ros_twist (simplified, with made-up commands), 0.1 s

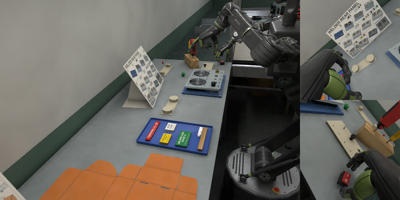R 375 -480 38, 1 2 -100, 87 49 2, 50, tips 15 14 125, 23 80 125, 6 79 126, -10 40 66, -22 39 60. L 403 265 329, -1 -1 -100, -100 1 1, 61, tips 14 -6 125, 19 -31 88, 4 -132 119, -9 -33 67, -19 -34 62. Base. Camera 239 1443 690, 34 -81 -47, -93 -35 -7

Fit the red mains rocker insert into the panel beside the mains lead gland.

right_twist: {linear: {x: -0.001, y: -0.001, z: -0.056}, angular: {x: 0.00, y: 0.00, z: 0.00}}
right_gripper: {position: 0.050}
right_thumb: {thumb_x: 0.000, thumb_y: 0.000, thumb_z: 0.000}
right_index: {index_x: 0.000, index_y: 0.000, index_z: 0.000}
right_middle: {middle_x: 0.000, middle_y: 0.000, middle_z: 0.000}
right_ring: {ring_x: 0.000, ring_y: 0.000, ring_z: 0.000}
right_little: {little_x: 0.000, little_y: 0.000, little_z: 0.000}
left_twist: {linear: {x: 0.000, y: 0.000, z: 0.000}, angular: {x: 0.00, y: 0.00, z: 0.00}}
left_gripper: {position: 0.061}
left_thumb: {thumb_x: 0.000, thumb_y: 0.000, thumb_z: 0.000}
left_index: {index_x: 0.000, index_y: 0.000, index_z: 0.000}
left_middle: {middle_x: 0.000, middle_y: 0.000, middle_z: 0.000}
left_ring: {ring_x: 0.000, ring_y: 0.000, ring_z: 0.000}
left_little: {little_x: 0.000, little_y: 0.000, little_z: 0.000}
cmd_vel: {linear: {x: 0.000, y: 0.000}, angular: {z: 0.00}}
